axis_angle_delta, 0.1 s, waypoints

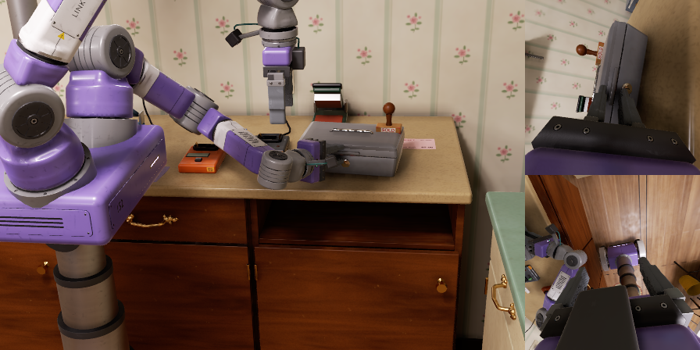R 426 58 1149, 0 0 -100, 0 -100 0, 94. L 505 394 923, 55 82 -15, -2 -17 -99, 24. Camera 617 -1209 1567, -17 90 -40, 99 16 -5

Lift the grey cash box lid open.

right position: 0.0 0.0 0.0
left position: 0.5 0.8 -0.1; rotation: -0.38 0.75 -0.54 0.6; gripper: 0.0
